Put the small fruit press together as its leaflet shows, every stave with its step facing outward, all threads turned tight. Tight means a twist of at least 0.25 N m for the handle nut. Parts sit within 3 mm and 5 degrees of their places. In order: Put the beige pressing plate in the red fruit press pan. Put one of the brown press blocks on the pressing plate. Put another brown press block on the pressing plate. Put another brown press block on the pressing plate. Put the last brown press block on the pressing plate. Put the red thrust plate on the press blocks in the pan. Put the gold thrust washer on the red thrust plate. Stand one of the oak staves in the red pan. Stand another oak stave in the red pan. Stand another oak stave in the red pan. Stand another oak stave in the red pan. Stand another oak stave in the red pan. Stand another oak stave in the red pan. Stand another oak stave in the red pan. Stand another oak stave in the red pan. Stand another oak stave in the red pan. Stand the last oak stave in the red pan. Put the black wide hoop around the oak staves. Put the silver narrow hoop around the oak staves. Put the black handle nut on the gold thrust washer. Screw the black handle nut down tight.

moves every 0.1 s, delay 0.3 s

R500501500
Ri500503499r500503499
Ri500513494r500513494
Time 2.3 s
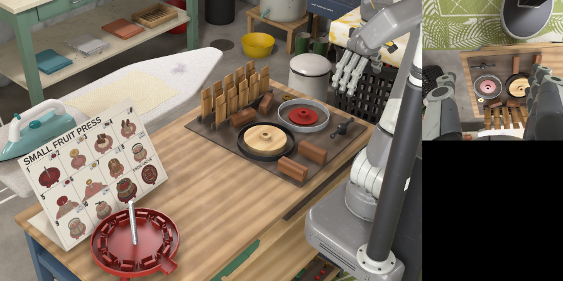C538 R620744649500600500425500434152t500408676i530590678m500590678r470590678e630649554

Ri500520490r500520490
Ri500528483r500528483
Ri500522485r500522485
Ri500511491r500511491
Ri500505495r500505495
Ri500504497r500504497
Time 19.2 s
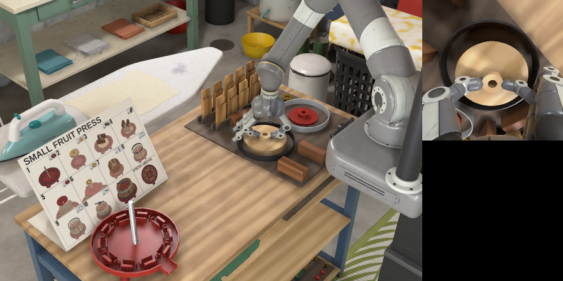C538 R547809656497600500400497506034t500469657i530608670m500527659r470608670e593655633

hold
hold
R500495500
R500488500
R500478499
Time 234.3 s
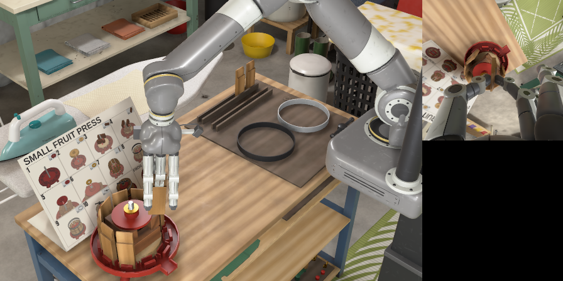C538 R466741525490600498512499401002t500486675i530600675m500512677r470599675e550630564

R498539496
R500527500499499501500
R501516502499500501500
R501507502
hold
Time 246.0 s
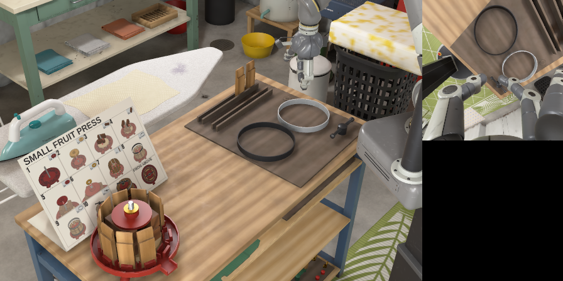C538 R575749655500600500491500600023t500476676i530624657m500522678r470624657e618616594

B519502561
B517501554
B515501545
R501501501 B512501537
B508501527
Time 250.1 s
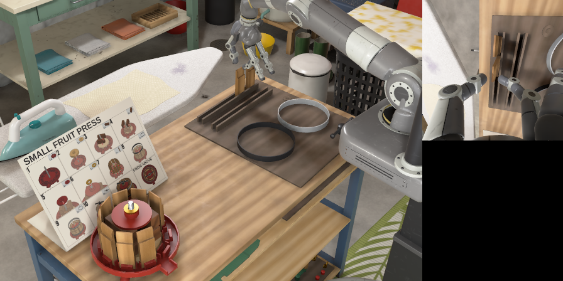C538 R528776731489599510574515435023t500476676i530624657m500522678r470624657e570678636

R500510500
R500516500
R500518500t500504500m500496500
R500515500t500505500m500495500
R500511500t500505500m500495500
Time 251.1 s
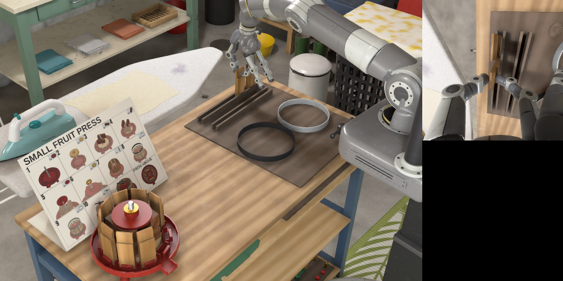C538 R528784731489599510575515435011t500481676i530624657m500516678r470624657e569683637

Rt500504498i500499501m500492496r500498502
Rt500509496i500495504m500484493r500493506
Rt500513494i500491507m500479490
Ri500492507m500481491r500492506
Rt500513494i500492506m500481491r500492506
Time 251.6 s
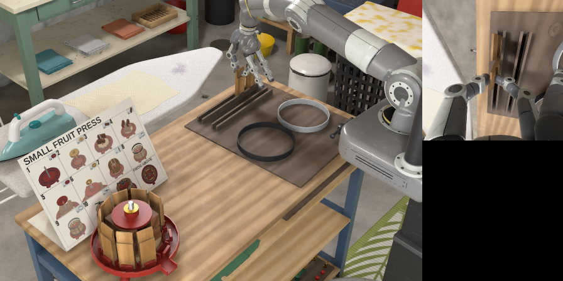C538 R528784731489599510575515435005t500485676i530624658m500513678r470624658e569683637

R500500500i500492506r500492506
R500496500i500492505r500492505
R500489500i500492505r500492505
R500479499t500512495i500493504r500492505
R499473497i500493504r500492505
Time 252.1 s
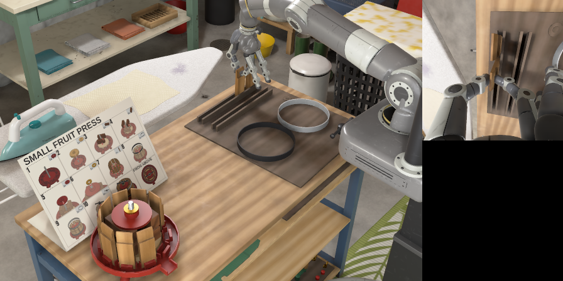C538 R528784731489599510575515435003t500486675i530611668m500512678r470611668e569683637

R497476488
R494484476499499499500i500495502m500480491
R489489462498498499500
R487492452i500496501
R486493445498498499500i500496502
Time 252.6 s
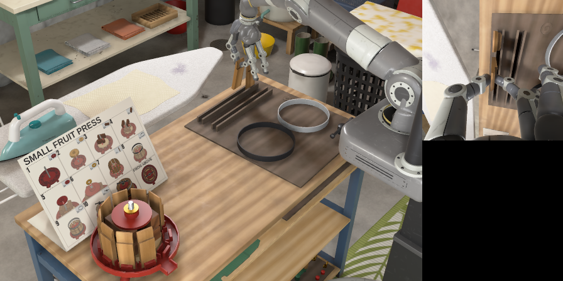C538 R527773727488599510575515435002t500486675i530601674m500512678r470600674e568674634

R485493442498497499500
R484493441498498499500
R484493440498498499500
R484492440498497498500e496475465
R484492441497497498500
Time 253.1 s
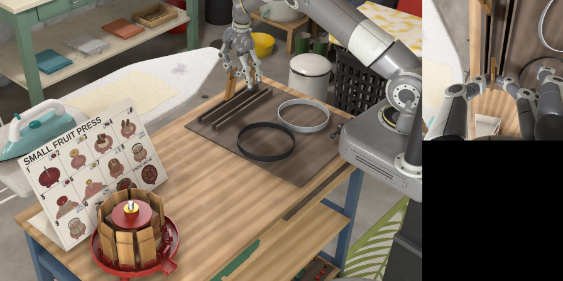C538 R519768699488599507577513438002t500486675i530595676m500512678r470600675e561655616

R483493441497498499500
R483493441498498499500
R484493441498497499500
R484493440497497499500
R484493441498498499500
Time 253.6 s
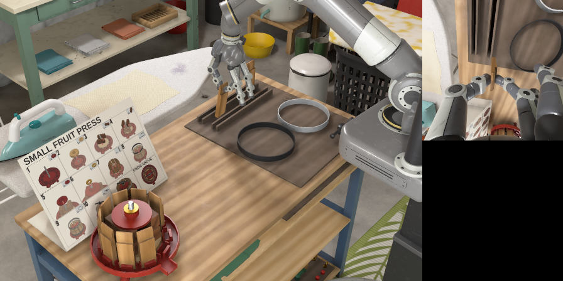C538 R511764669489599504580511441002t500486675i530594677m500512678r470600675e559640595

R484492442498498499500
R484492441498497498500
R484493441498497498500
R483493441498498499500
R484493441498498499500
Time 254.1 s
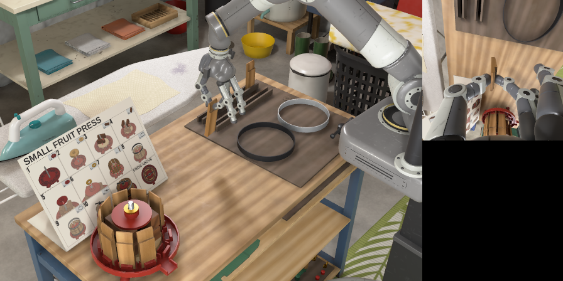C538 R501759636490600500583508444002t500486675i530594677m500512678r470600675e560632576

R484493440498497499500
R484493441498497499500
R484493441498497499500
R484493441498498499500
R484493441498498499500e503504471
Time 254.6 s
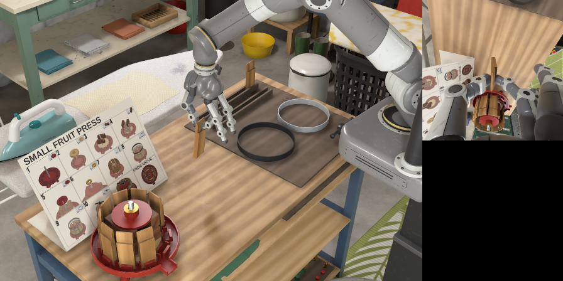C538 R491754600493600497586505449002t500486675i530594677m500512678r470600675e563629559

R484493441498497499500e501509463
R484493441498497499500e501511461
R484493441498497500500e502514462
R484493441498498500500e502517462
R484495441498498499500e501520464
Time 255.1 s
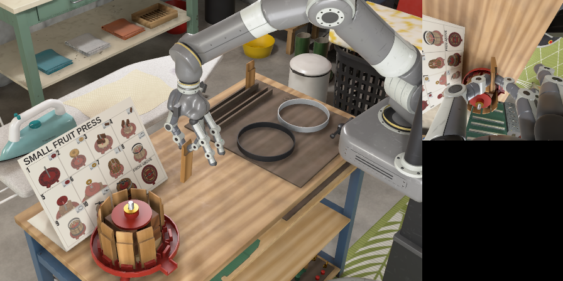C538 R481749567495600493588501453002t500486675i530594677m500512678r470600675e564631542

R485502444498497499500e498523468
R486512448e496523476
R488525460499498500500
R492536472
R496540485e489523490
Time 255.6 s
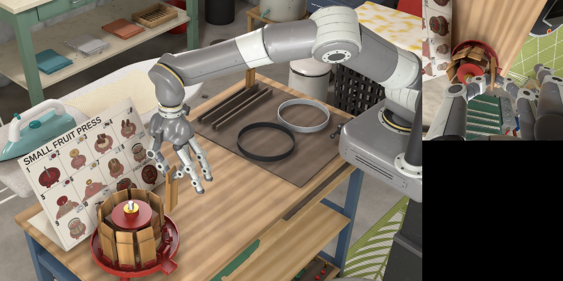C538 R472748534497599490590499457002t500486675i530594677m500512678r470600675e564641521

R499536493e493523487
R500526499499500501500e495517491
R500516501e496509497
R500508502
hold
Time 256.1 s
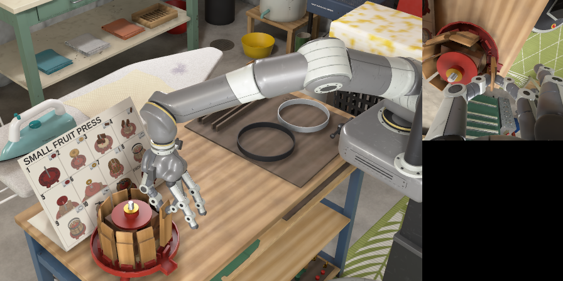C538 R469766523498599490591498458002t500486675i530594677m500512678r470600675e559655513

hold
hold
hold
R498501501
R495502502499500500500
R494504502
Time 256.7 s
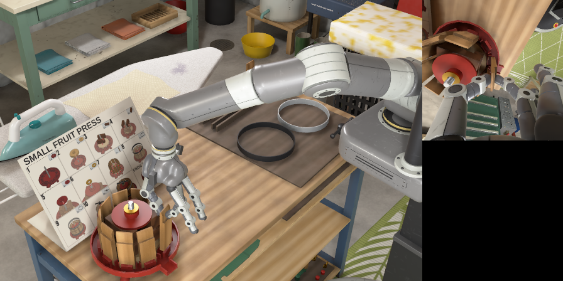C538 R469769523497599489591498458002t500486675i530594677m500512678r470600675e558657512

R495506502
R497506500
R500506500
R501504501
R501503502
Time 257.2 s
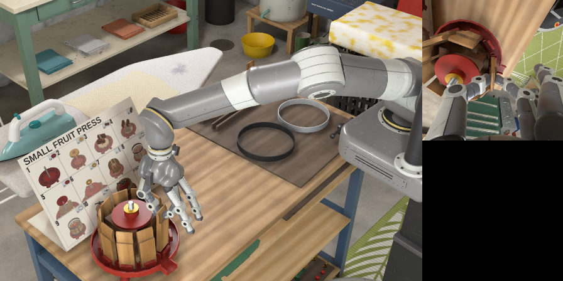C538 R466770524497599488591498458002t500486675i530594677m500512678r470600675e556659514

R501501502501500500500
R501501501502500499500
R500502499502500499500
R499504497503499499500
R498506496504499498500
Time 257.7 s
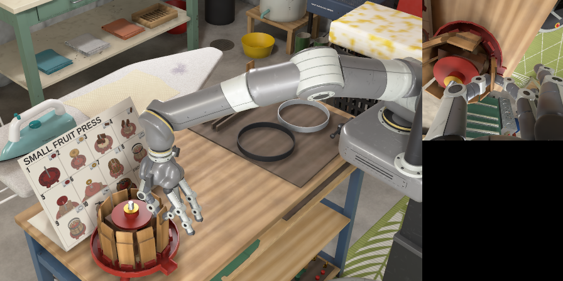C538 R466772524497599489591498458002t500486675i530594677m500512678r470600675e556660514

R498508494504500498500
R497509494504501498500t500511496m500479490
R497508494504500499500e499517491
Re500512493
R500502499501500500500
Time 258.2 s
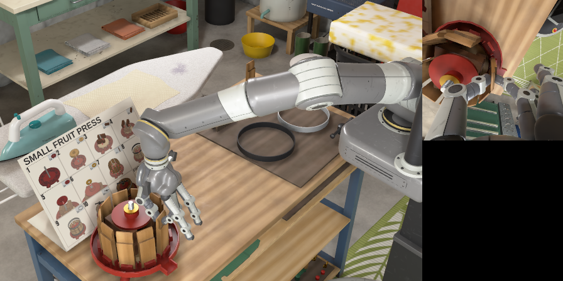C538 R466774522500600495591497459002t500486675i530594677m500512678r470600675e555665512

hold
hold
R500500500t500508497m500484493
R500499500t500503499m500494498
Rt500499500m500501500
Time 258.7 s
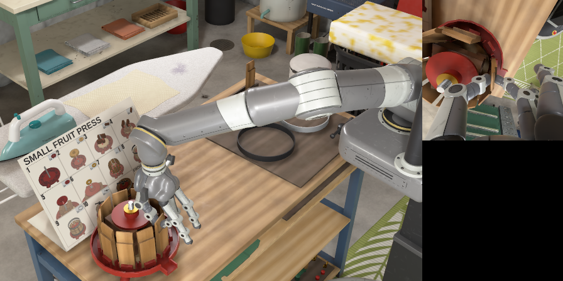C538 R465776521502600499591498458002t500486675i530594677m500512678r470600675e554670509

Rt500498500m500502500
Rt500497500m500503500
Rt500496499m500503499
Rt500497500
Ri500513493m500502500r500510494
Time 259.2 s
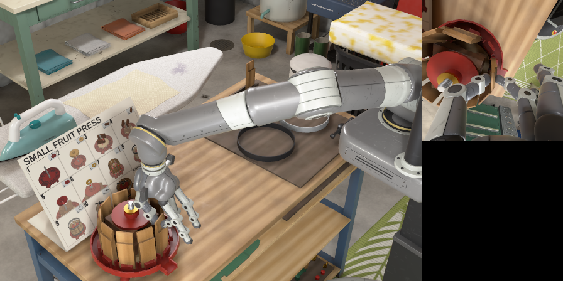C538 R465776521502600499591498458006t500485676i530594677m500514679r470600675e554670509

R500500500i500519490r500517489
R500496500t500498500i500519489m500501500r500518487
R500490500i500515490r500513490
R501481501i500511491r500510492
R501474503i500510492
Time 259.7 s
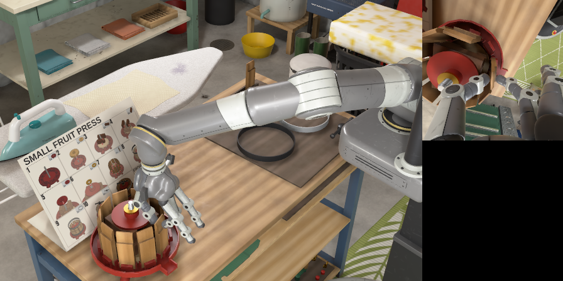C538 R465775521502600499591498458012t500481675i530610669m500517678r470611668e554670509

R504478510i500505496r500504497
R506486519500501500500t500496500i500503497m500504500
R510495531r500501499
R513500542501502500500i500502498m500504500
R516502551501502501500i500504496
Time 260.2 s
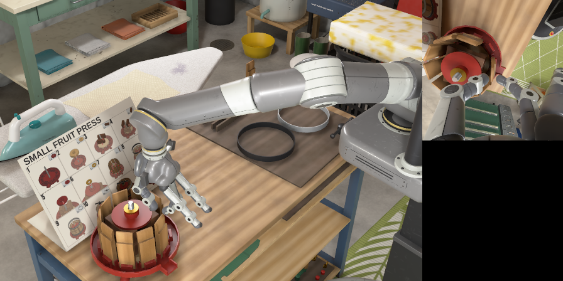C538 R466765523501600499591498458014t500480675i530623659m500518678r470624658e557663510

R518503556500502501500r500502498
R519503558500502501500
R519503558501502501500
R519502558502502500500
R518502558501503500500
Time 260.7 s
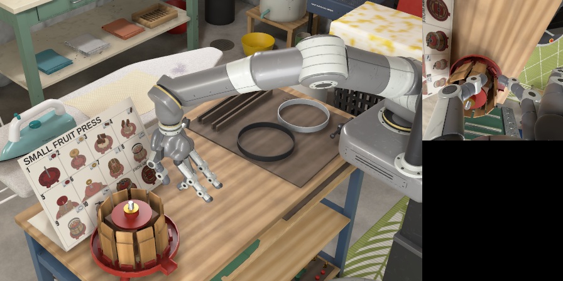C538 R474764550499600499589500455023t500476675i530622660m500522678r470623659e558654516

R518503558501503501500
R519503558501502501500
R519503557501502501500
R519503557501502501500
R518503558501502501500
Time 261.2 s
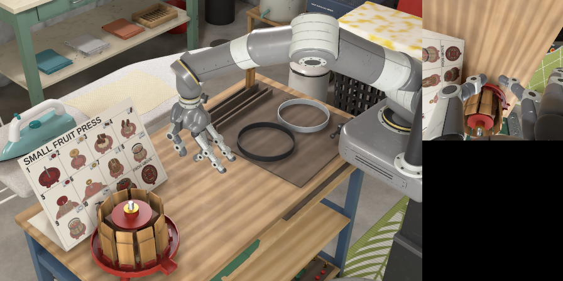C538 R484765579498600500587502452023t500476675i530622660m500522678r470623659e555648528

R518503558501503501500
R519503558501503501500
R519503557501502501500
R519502557501502501500
R518502558502502501500
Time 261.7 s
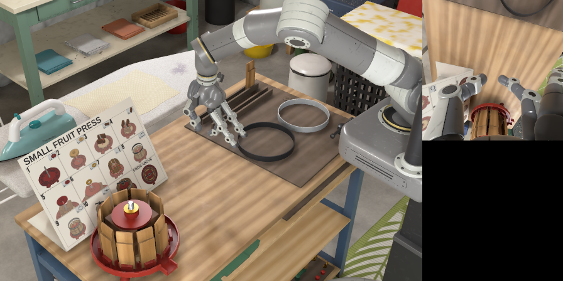C538 R496766614496600502585504448023t500476675i530622660m500522678r470623659e551645545

R518503558502502501500
R519503557501502501500
R519503557501502502500
R519503558501503502500
R519503558501503501500
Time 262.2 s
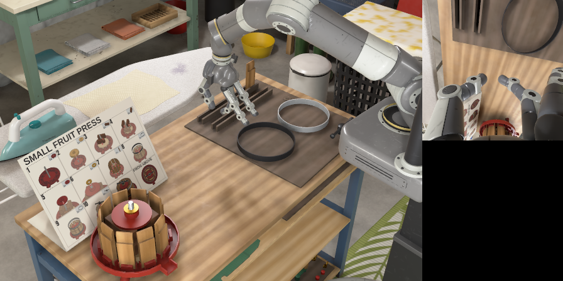C538 R506767646494600504583507445023t500476675i530622660m500522678r470623659e548647565

R518503558501502501500
R518503557501502502500
R519503558502502502500
R519503557502502501500
R518503557502502501500
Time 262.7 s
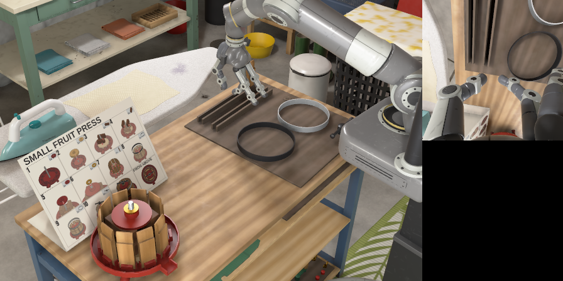C538 R516769675493600505581508441023t500476675i530622660m500522678r470623659e548653589

R518503558501502502500
R519503558501502502500
R519503558502503502500
R518503556
R516503551502502502500
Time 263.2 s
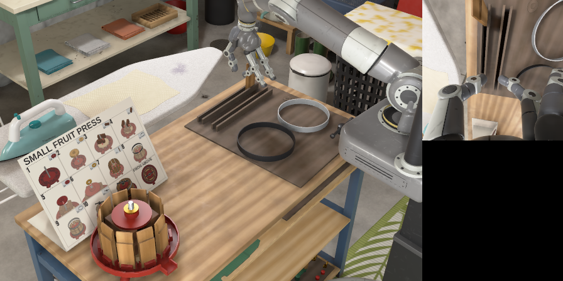C538 R527770707491599506578511439023t500476675i530622660m500522678r470623659e554664613

R514503546
R510506536
R507511525501501501500
R503513514
R501512505
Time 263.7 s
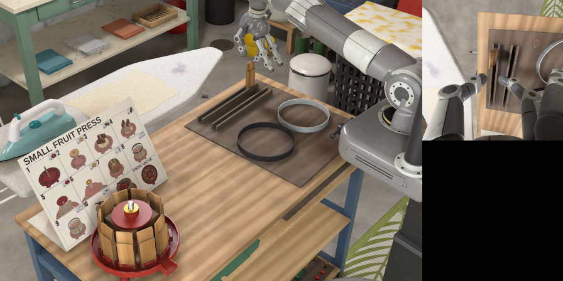C538 R537771736490599508576513436023t500476675i530622660m500522678r470623659e570682637

R499507501
hold
hold
hold
hold
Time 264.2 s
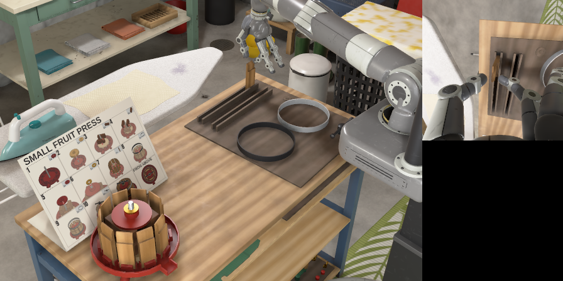C538 R539776743489599509575514435023t500476675i530622660m500522678r470623659e577692644

R500505500
R500510501501501501500
R500515501
R500517500500500500500t500503500i500503497m500496500r500502498
R501516500
R500512500t500504500m500495500
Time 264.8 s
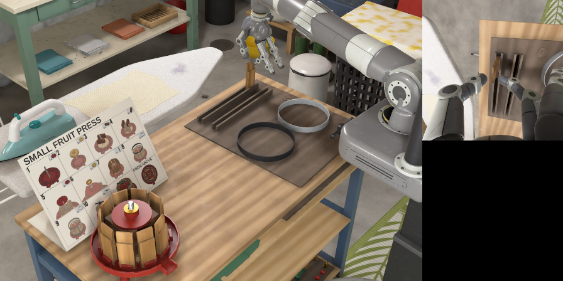C538 R539778743489599510574515435023t500476675i530622660m500522678r470623659e577693644

Rt500504500m500495500
Rm500495500
R500501500t500504500m500495500
Rm500495500
Rt500504501m500495500
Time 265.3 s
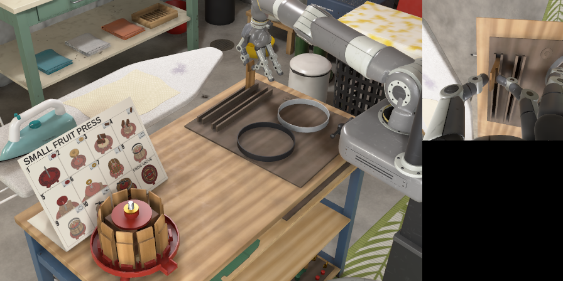C538 R539784743489599510574515435014t500480675i530621660m500517678r470622660e578697645

Rt500499501m500499500
Rt500504499i500503498m500493497r500502498
Rt500509496i500499501m500486493r500498502
Rt500513494i500494505m500481490r500494505
Ri500492506m500482491r500492506
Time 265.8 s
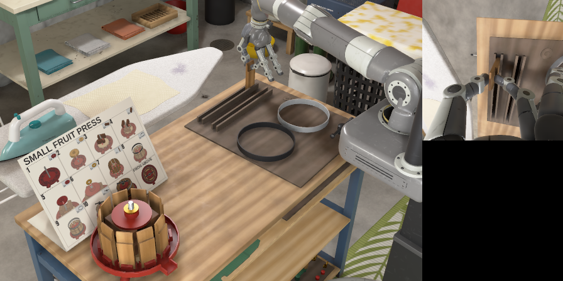C538 R539784743489599510574515435007t500482676i530621660m500512679r470622660e578697645

R500499500t500513495i500491507m500481492r500491506
R500495500t500512495i500493505r500493505
R500489500i500492505r500492505
R500480499r500492505
R499473497i500494503
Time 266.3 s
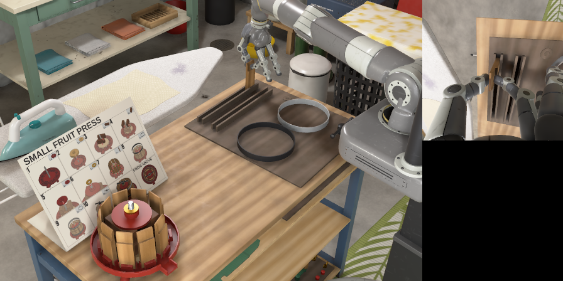C538 R539784743489599510574515435003t500484675i530613667m500511677r470611667e578697645

R496477488500499500500i500494503r500494503
R492486477499497500500i500493504m500481491r500495502e476473477
R487493464499495500500i500493503r500495502e470469468
R485497453499494499500r500495502
R483498445499493499500i500496502r500496502
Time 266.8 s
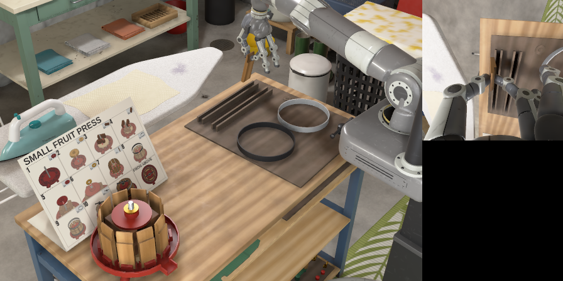C538 R538773740488599510575515436002t500485675i530603673m500511678r470602673e574687641

R482498441498492499500
R481498439498492499500
R481499440498492498500
R481499441498493498500
R480498441498493499500
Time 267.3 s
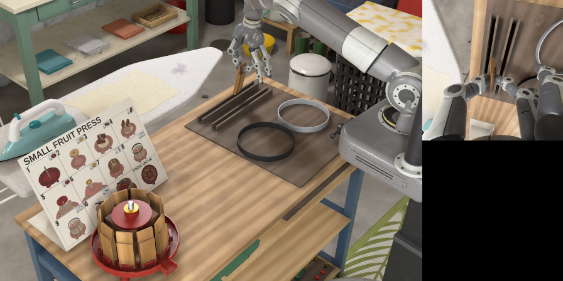C538 R529771712487599507583515446002t500485675i530596676m500511678r470595676e558667620

R480498440498492499500
R481499440498492499500
R481499441498492499500
R481498441498492499500
R481498441498492498500
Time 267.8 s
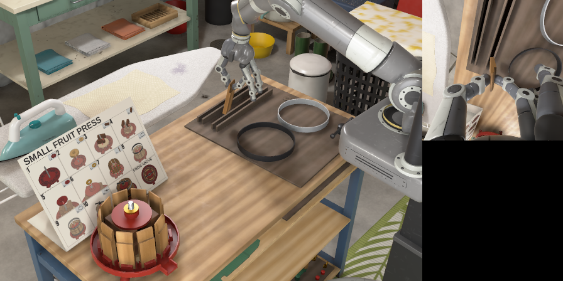C538 R518769679487599503590513458002t500485675i530595676m500511678r470595676e552652598

R480499440498492498500
R480499440498492499500
R481498441498493499500
R482498442498493499500e502494466
R481499441498492499500
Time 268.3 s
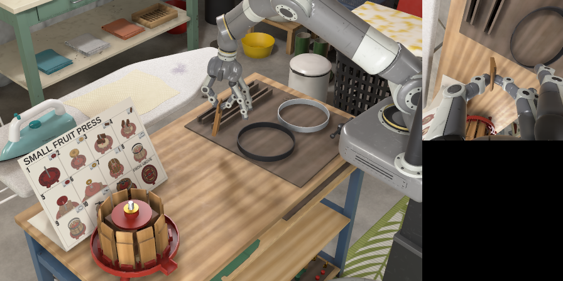C538 R507768649489599499595510471002t500485675i530595676m500511678r470595676e551644577

R480499440498492499500
R481499441499492499500
R481498442499492499500
R481498441498493499500
R481499441498493499500
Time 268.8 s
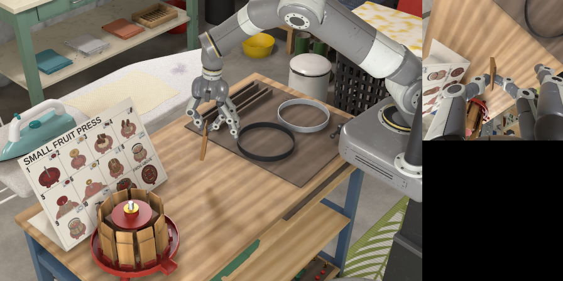C538 R495767613491599494599508486002t500485675i530595676m500511678r470595676e553640558

R481499441499492499500
R481499441499492499500
R481498440498492500500
R481498441498492500500
R481498442499492499500
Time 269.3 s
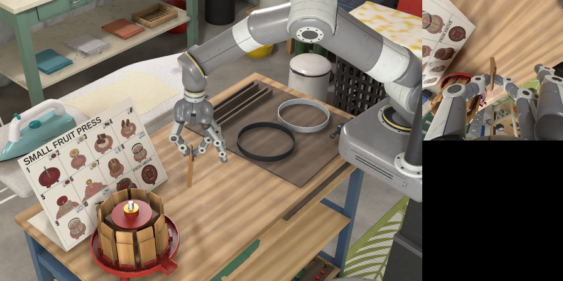C538 R485766583494599492600506499002t500485675i530595676m500511678r470595676e555640542

R482499446499493499500
R484500452499494500500
R489504464499495500500
R493508475499497500500
R496512487
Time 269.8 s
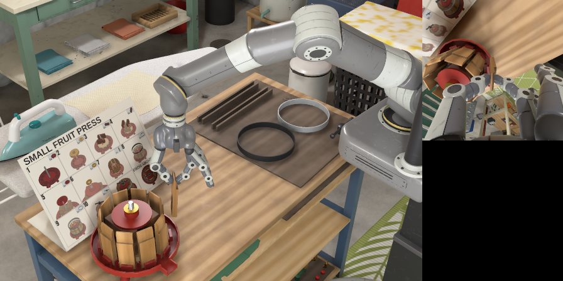C538 R474764551497599489599505514002t500485675i530595676m500511678r470595676e556645530

R498511495
R500507500
R500502501500499500500
hold
hold
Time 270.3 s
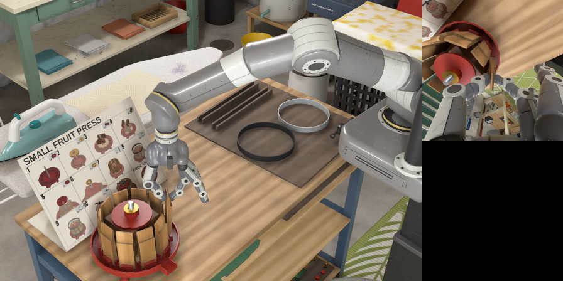C538 R470769538498599488598504519002t500485675i530595676m500511678r470595676e554650526

R499502499
R497503498500500499500
R496504498500500498500
R496506499500500498500
R498507499
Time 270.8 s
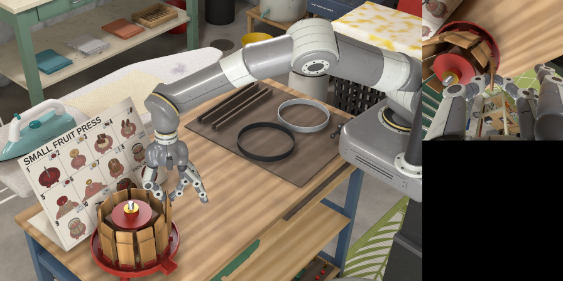C538 R470769538498599488598504520002t500485675i530595676m500511678r470595676e554651526

R500505500
R500503501
R500503503
R499502502501500500500
R498501501502500499500
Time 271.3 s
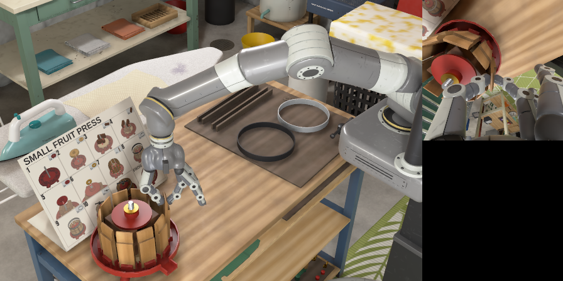C538 R468771538501599488598502520002t500485675i530595676m500511678r470595676e552654527

R498502498503500498500
R498504496504500498500
R497505494505500498500
R498505493505500498500
R499505492505500499500
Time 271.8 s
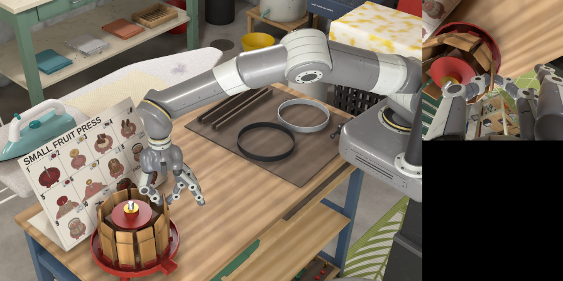C538 R467772538503600492598499520002t500485675i530595676m500511678r470595676e551656526

R500505494505500500500
R501503496
hold
hold
R500501500
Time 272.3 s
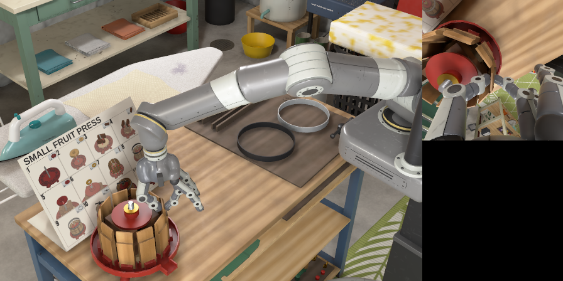C538 R467775534505600500598495519002t500485675i530595676m500511678r470595676e551662521

Rt500508497i500499500m500485493
Rt500503499i500499500m500495498
R500500501t500499500i500501500m500501500
Rt500498500i500501500m500502500
Rt500496500m500503500
R501500500
